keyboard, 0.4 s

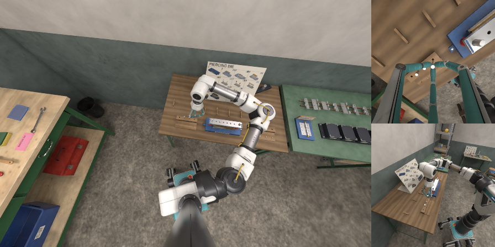R 69 836 402, 0 100 0, 20 0 -98, 9, tips 0 -12 199, 9 5 199, -9 5 200. Base. Camera 939, 0 93 37, 100 0 0

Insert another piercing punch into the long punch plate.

> d69 r40 w3 x9
